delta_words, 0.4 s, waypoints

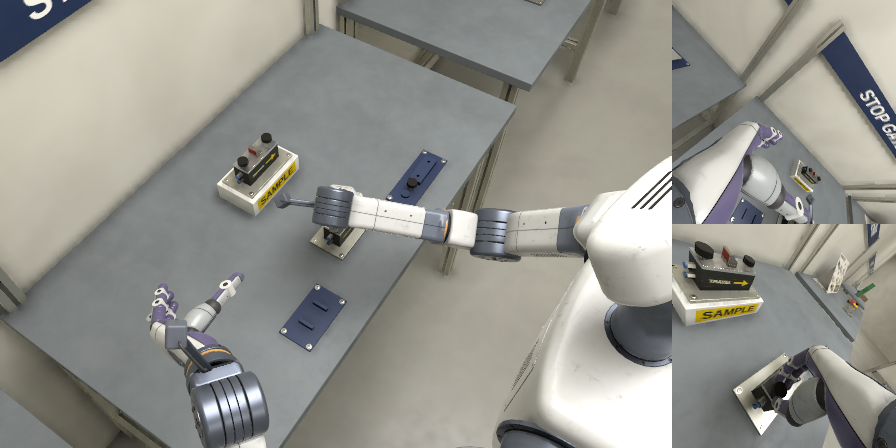R -6 1096 782, 0 100 0, 17 0 99, 16, tips 14 31 124, 24 63 126, 6 61 124, -10 43 56, -22 42 51. L -190 732 413, 15 25 96, 92 -39 -4, 96, tips 15 12 123, 21 -106 124, 4 -106 125, -13 -107 122, -28 -104 102. Camera 1175, 0 82 58, 100 0 0

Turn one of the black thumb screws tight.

R left 2 up 2 ccw 9 open 6t500496500i500504500m500504500r500500500l500500500 L right 0
